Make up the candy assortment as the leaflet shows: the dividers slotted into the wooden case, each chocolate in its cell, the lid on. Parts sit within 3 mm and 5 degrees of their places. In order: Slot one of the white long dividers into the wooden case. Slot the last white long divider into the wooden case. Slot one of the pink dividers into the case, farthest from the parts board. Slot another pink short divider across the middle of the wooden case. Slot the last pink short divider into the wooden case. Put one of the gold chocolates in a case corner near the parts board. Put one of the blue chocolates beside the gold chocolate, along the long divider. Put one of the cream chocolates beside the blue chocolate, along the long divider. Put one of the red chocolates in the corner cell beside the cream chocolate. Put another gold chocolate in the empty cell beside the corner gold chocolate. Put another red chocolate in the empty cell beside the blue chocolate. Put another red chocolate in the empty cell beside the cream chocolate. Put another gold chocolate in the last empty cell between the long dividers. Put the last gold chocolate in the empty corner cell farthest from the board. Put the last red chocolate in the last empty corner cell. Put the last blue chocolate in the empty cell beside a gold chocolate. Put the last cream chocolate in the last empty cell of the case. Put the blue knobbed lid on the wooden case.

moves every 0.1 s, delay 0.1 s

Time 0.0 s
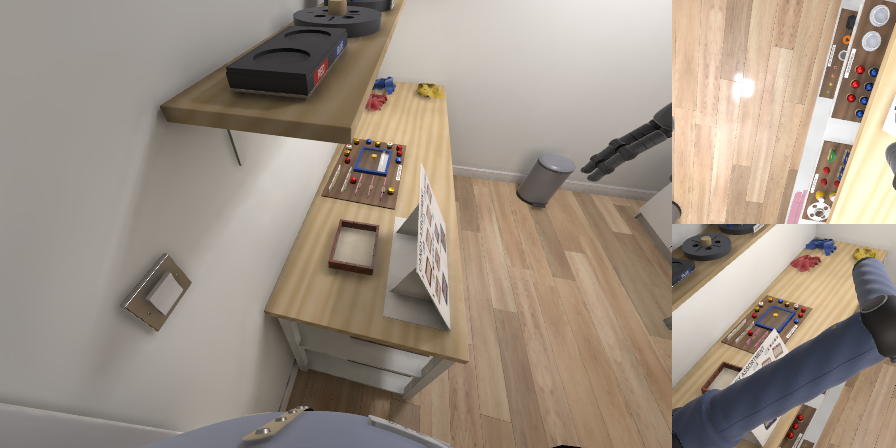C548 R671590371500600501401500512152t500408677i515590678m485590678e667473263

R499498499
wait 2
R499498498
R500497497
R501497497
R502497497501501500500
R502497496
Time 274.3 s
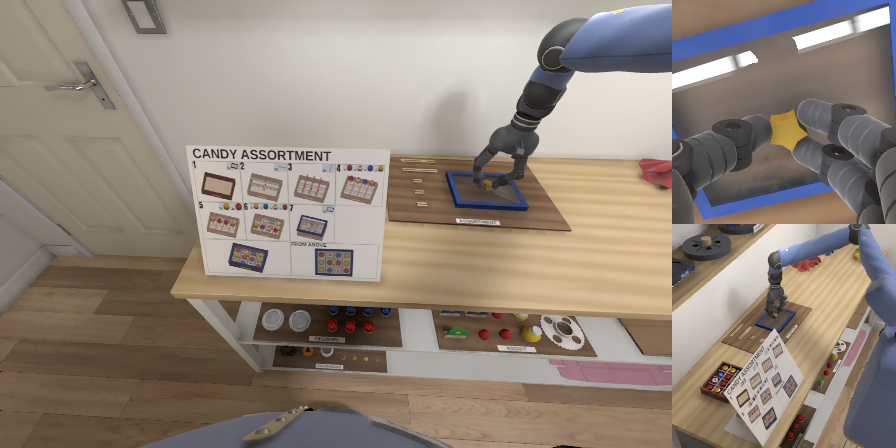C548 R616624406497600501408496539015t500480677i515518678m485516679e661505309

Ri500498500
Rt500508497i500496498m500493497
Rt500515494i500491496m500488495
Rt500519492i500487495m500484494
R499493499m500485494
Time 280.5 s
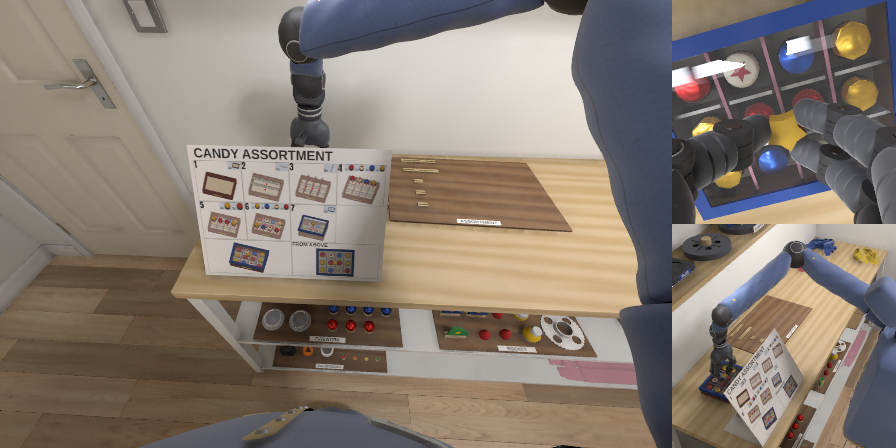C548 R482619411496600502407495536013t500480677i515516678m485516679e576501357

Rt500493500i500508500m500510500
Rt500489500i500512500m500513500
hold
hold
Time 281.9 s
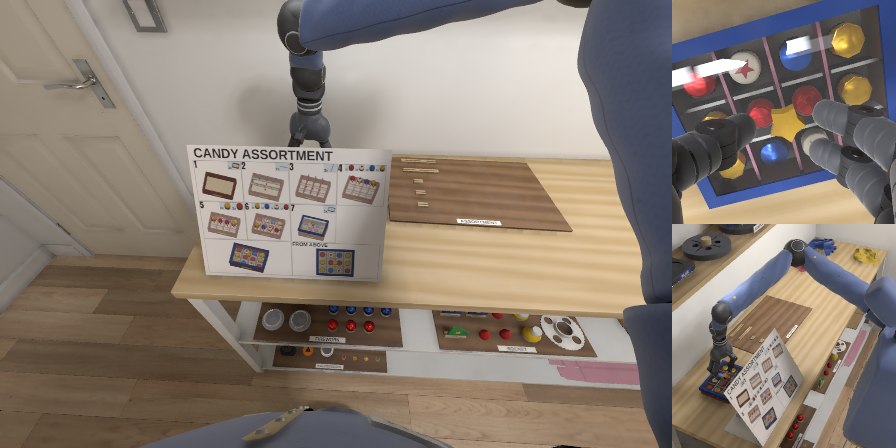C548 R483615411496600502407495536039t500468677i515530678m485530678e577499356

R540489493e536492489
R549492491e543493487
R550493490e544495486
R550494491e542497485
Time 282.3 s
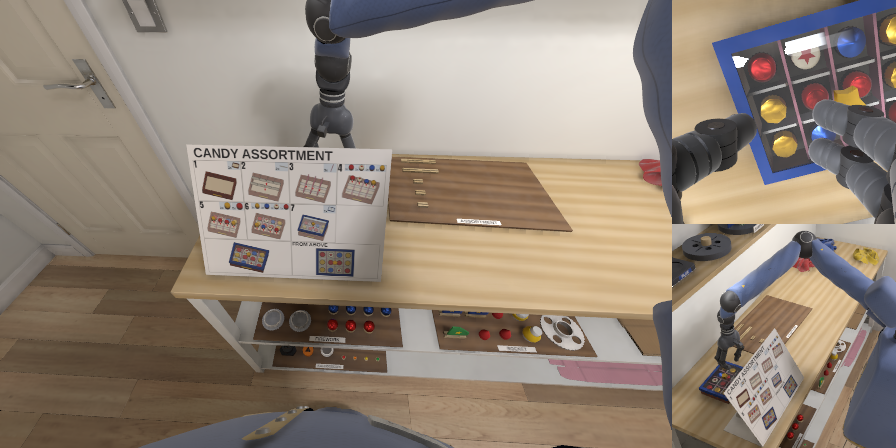C548 R499610408496600502407495536039t500468677i515530678m485530678e592494351

R550493491e542497482
R550492491e542497481
R550493491e541498480
R547494491e536499481
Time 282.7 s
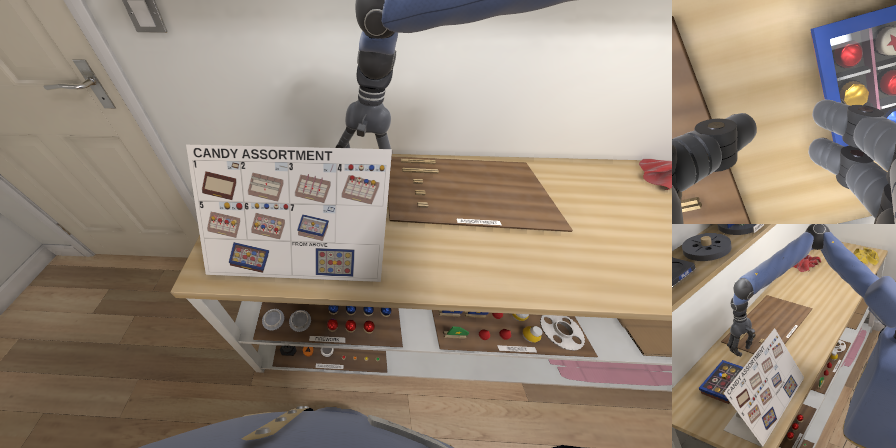C548 R521607405495600502407495536039t500468677i515530678m485530678e611492342

R539494492e530500483
R530495494e522500487
R521497496
R514497497
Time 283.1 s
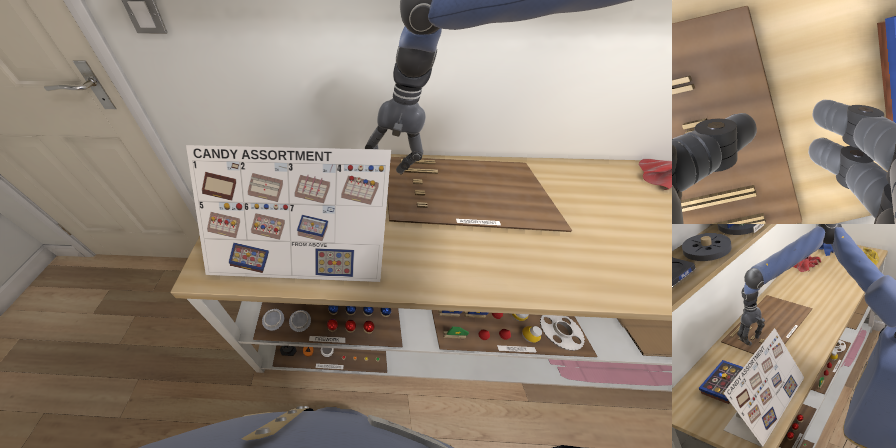C548 R538605402495600502407495536039t500468677i515530678m485530678e625491334

R508497498
R504498499
hold
hold
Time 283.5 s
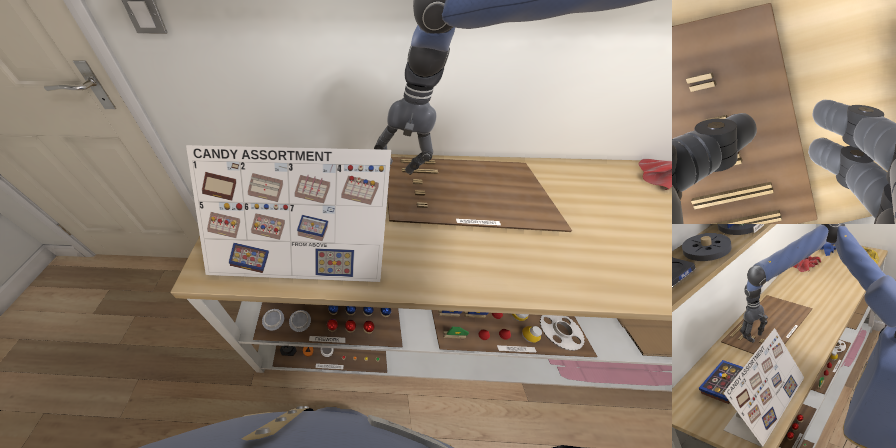C548 R543605401496600502407495536039t500468677i515530678m485530678e628491332

hold
hold
hold
hold
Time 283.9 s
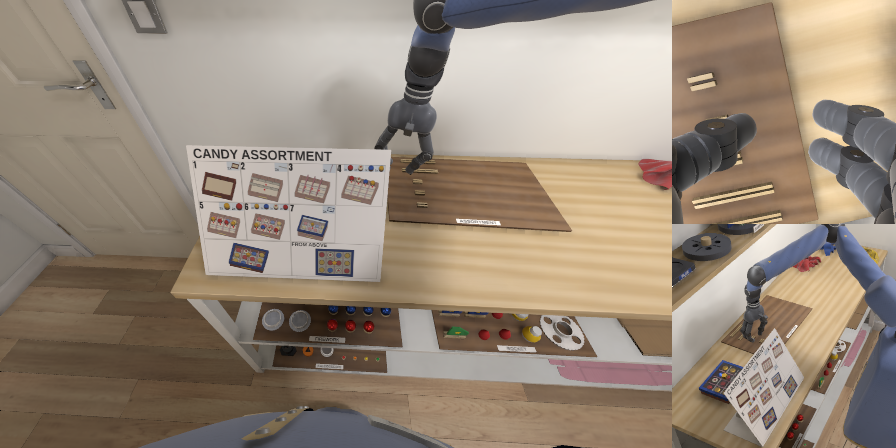C548 R543605401496600502407495536039t500468677i515530678m485530678e628491332

hold
hold
hold
hold
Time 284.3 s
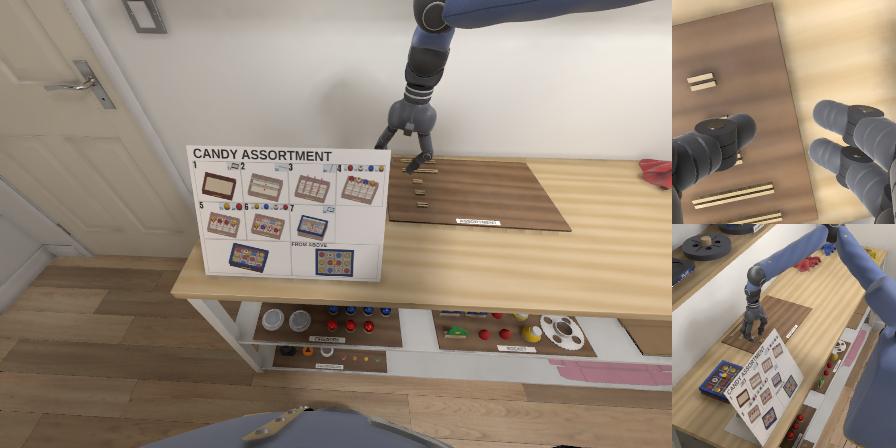C548 R543605401496600502407495536039t500468677i515530678m485530678e628491332

done
